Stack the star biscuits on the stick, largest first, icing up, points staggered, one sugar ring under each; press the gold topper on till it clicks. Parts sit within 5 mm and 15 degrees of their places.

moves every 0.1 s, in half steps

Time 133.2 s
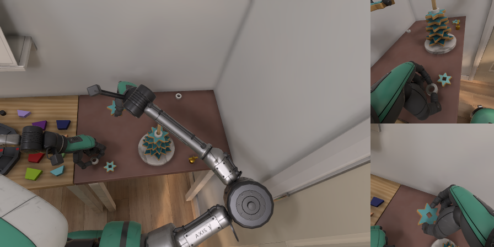C559 R473659355468595497491500600024t515518625i515570625m507545566r490542558l478541553e555624276 L455703323527592472430499429010t518471607i518437608m507455562r490458556l478458551e341651299

R573468493499456502500t501508498i501492498r500500499l500500499 L562442529500482500500
R583486492499454502500t500507499i501493499 L564440530499480497500e558466531
R586496491499454502500t500506499i501494499l501500500 L560444528499482497500
R586498491499456502500t500508499i501493499 L552450525500484500500
R578500492499460502500t500509499i501491498m500500499l500501500 L544458520500486500500
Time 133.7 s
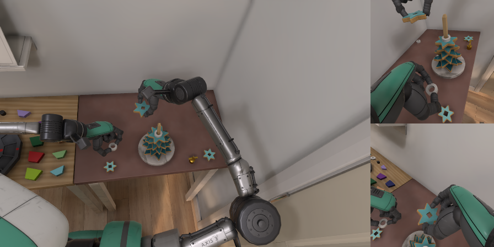C559 R495655352470594484452500588024t515518624i515570625m507545565r490542557l479541552e561634269 L471688331532592476442499418010t518471607i518437608m507455562r490458556l478458551e356643307

R568500493500466500500t500510499i501490498r499501499l500501499 L537464516501488498500
R557500493498474499500t501509499i501491498m500500498 L527474513501492498500
R544498495498482499500t501507499i501493498 L520480509501494498500
R525500496500490500500t501505499i501495499m500500501 L511490504
R508500498r500499501l501499501
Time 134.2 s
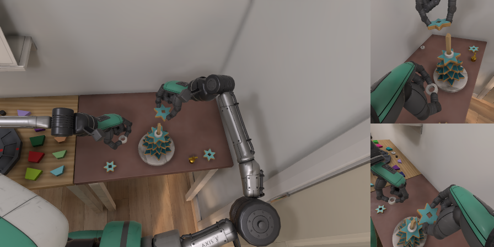C559 R509655351473594477435500576023t515518624i515570625m507545563r490543556l478542551e562635269 L478682334534592479448500414010t518471607i518437608m507455562r490458556l478458551e363639309

Rm500500502
Rr500499502
hold
Lt498497497r500499500
R498500492 L500498500
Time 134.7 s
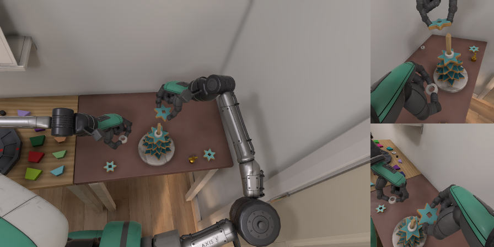C559 R509655351474594477435500576024t515518624i515570625m507545565r490542558l479541553e562635269 L478682335535592479448500414010t518471607i518437608m507455562r490458556l478458551e363639309

R492500477
R489502466
R490502465
R493504473498500499500
R494504483
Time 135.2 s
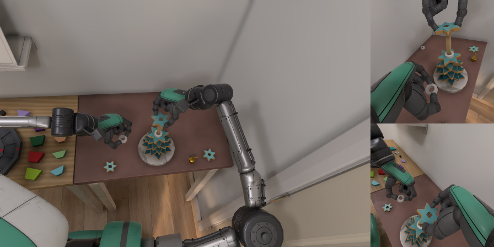C559 R507655344474594477435500576024t515518624i515570625m507545565r490542558l479541553e564639264 L478682335535592479448500414010t517471606i518437609m507455562r490457556l478458551e363639309

R496506491
R499510497
R501514498
R500520500
R500530500
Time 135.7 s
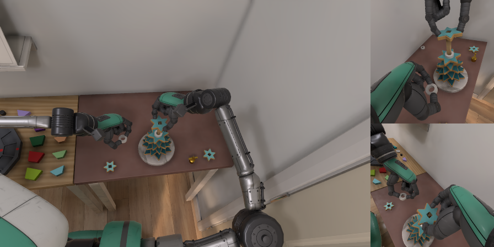C559 R506658342474594477435501576024t515518624i515570625m507545565r490542558l479541553e565640263 L478682335535592479448500414010t517471606i518437609m507455562r490457556l478458551e363639309

R498542499
R501550498
R501550498
R501542498
R501530498
